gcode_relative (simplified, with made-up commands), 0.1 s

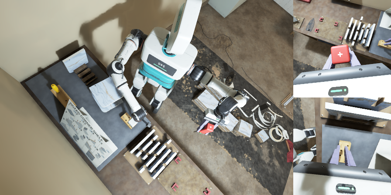R 492 39 104, 0 -1 -100, 95 -31 0, 19. L 386 422 371, 43 7 -90, 17 -99 0, 42. Base. Camera 758 36 1317, -37 -1 -93, -47 86 18

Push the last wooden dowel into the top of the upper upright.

T1 G91 G1 X-0.5 Y0.1 Z-8.1
T2 G91 G1 X0.0 Y0.0 Z0.0 A0.0 B0.0 C0.0 S31.8
